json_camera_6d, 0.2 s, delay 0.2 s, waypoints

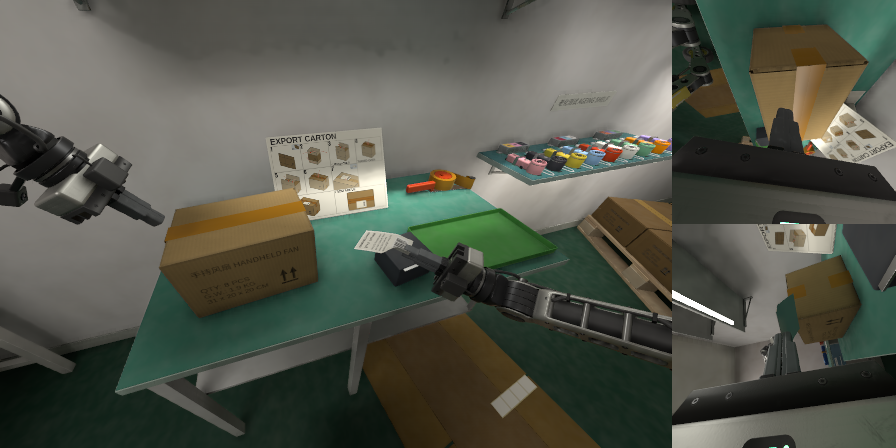R 155 59 473, -88 -40 28, -15 76 64, 0. L -329 -11 405, 35 53 77, -14 -79 60, 0. Base. Head -8 40. Camera 527, 0 -77 -64
{"right": {"position": [0.155, 0.059, 0.473], "rotation": [0.462, -0.516, 0.722, -0.146, 0.759, 0.635], "gripper": 0.000}, "left": {"position": [-0.329, -0.011, 0.405], "rotation": [-0.925, 0.318, 0.209, -0.136, -0.789, 0.599], "gripper": 0.000}, "base": [0.000, 0.000, 0.000], "head": [-0.139, 0.699]}

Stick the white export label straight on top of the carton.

{"right": {"position": [0.105, 0.001, 0.450], "rotation": [0.215, -0.642, 0.736, -0.046, 0.746, 0.664], "gripper": 0.000}, "left": {"position": [-0.329, -0.010, 0.405], "rotation": [-0.924, 0.325, 0.203, -0.142, -0.782, 0.606], "gripper": 0.001}, "base": [0.000, 0.000, 0.000], "head": [-0.124, 0.699]}
